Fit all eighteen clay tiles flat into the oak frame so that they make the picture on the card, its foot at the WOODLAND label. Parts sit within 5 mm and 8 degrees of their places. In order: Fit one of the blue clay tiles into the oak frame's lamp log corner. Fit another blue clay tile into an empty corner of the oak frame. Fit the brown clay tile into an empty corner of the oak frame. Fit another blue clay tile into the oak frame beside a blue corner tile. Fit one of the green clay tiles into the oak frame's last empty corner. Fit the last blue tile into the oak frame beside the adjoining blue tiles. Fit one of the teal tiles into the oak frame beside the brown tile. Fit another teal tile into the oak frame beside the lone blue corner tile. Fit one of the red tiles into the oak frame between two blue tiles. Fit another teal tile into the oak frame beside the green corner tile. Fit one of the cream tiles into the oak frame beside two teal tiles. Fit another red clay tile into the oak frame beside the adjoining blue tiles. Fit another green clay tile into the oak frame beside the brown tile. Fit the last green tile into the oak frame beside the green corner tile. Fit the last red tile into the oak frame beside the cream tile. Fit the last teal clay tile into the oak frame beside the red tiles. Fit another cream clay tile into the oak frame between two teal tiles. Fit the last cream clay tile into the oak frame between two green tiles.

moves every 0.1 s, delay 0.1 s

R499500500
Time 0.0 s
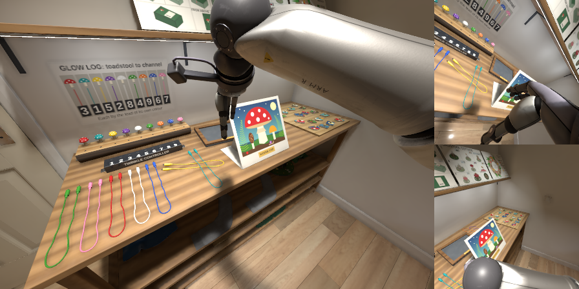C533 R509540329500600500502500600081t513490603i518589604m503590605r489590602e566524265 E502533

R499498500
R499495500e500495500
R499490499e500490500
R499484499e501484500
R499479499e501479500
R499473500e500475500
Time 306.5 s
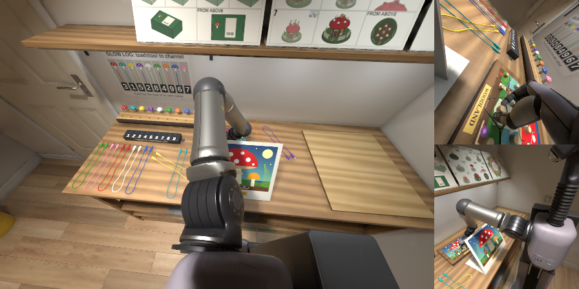C553 R512664372500600501413500550009t513524605i513554606m506538554r492536548e499560338 E415552

R500495499
R500487499
R502477500500501500500t500493500i500508500m500499502r500499503
R505466503500502500500t500486500i500514500m500499504r500499504
R511459508500504500500m500500504r500499505
R516455513500507500500m500500505r500499504
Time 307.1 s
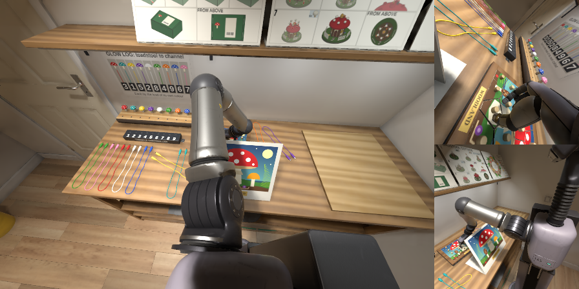C553 R513656373500600501414500551022t513516605i513564606m506537557r492535551e496555336 E415552

R522455518500509500500m500500504
R526456521500511500500r500500502
R529460523499512500500
R530464523500512500500
R529471522500511500500
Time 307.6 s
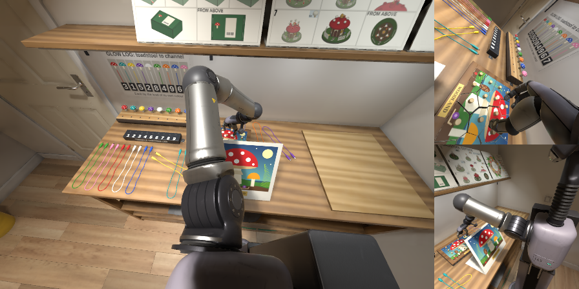C553 R523639381500600500422500562030t513510605i513568606m506537562r492534555e494552335 E415552

R526477520500510500500
R521484517500509500500
R516489513500507500500
R510494508
hold
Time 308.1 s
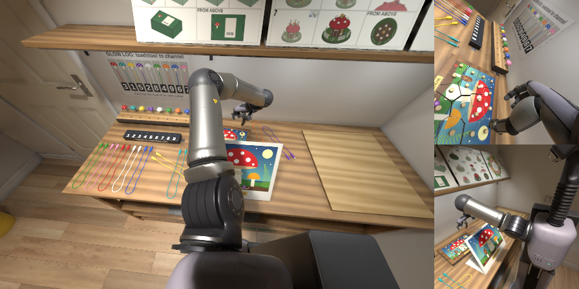C553 R533631389500600500431500572030t513510605i513568606m506537562r492534555e497555336 E415552

R501498500501501500500
hold
R499499499
hold
hold
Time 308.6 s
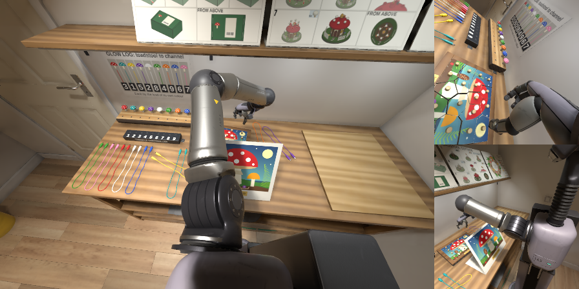C553 R533631390500600500432500573030t513510605i513568606m506537562r492534555e497555336 E415552

hold
hold
hold
hold
hold
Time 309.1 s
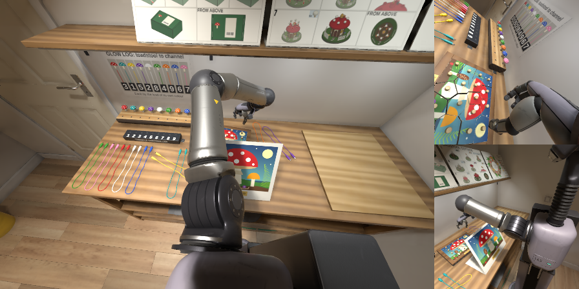C553 R533631390500600500432500573030t513510605i513568606m506537562r492534555e497555336 E415552

hold
hold
hold
hold
hold
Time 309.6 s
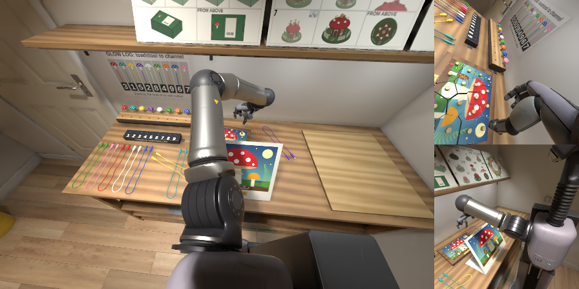C553 R533631390500600500432500573030t513510605i513568606m506537562r492534555e497555336 E415552

done
